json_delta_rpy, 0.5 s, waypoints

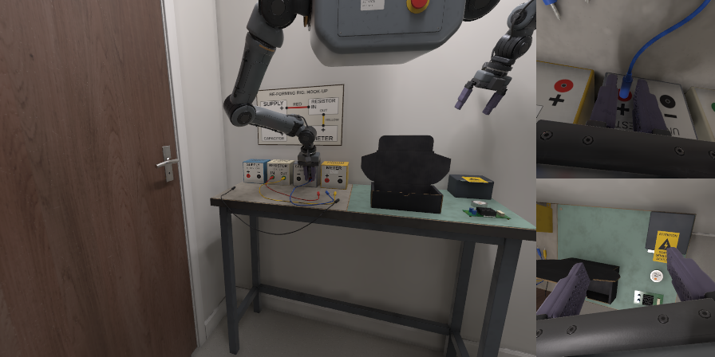R 288 -457 348, 37 20 -91, 1 -98 -21, 94. L 452 118 56, 28 -9 -95, 30 95 0, 22. Base. Camera -731 231 324, 97 7 -22, 7 -100 -3

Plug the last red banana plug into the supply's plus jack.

{"right": {"position": {"x": 0.0, "y": 0.1, "z": 0.0}}, "left": {"position": {"x": -68.8, "y": -11.5, "z": 21.9}, "rotation": {"roll": 0.0, "pitch": 0.2, "yaw": 6.4}}, "base": {"forward": 0.1, "left": 0.0, "turn_left": 0.0}}
